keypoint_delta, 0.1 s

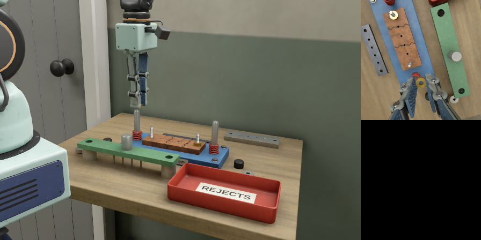R -98 209 789, 1 100 1, -40 1 -92, 19. Base. Camera 355, 1 31 95, 100 -3 0

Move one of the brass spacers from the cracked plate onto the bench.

R463508500493501482506500516
